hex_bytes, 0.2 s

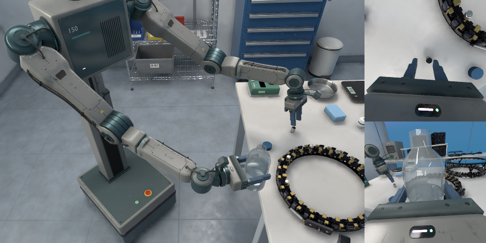R 242 764 582, 97 0 25, 25 0 -97, 78. L 487 870 918, 19 96 -19, -71 0 -71, 38. Camera 933, -2 68 73, 100 3 0

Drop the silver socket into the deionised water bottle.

8008017FF8008008006118048228ED7FC7F280CA6D
